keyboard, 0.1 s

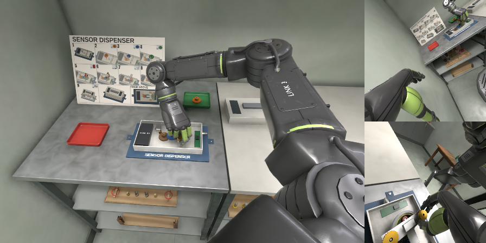R -5 472 400, -1 100 0, 49 1 -87, 22, tips 14 29 124, 24 66 126, 6 67 126, -10 43 56, -22 42 51. L -480 274 -124, 0 100 0, 7 0 -100, 96, tips 15 12 123, 21 -106 124, 4 -106 125, -13 -107 122, -28 -104 102. Base. Head -36 45. Camera 1348, 0 71 71, 100 0 0

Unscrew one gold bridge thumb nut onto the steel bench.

R> e11 z6
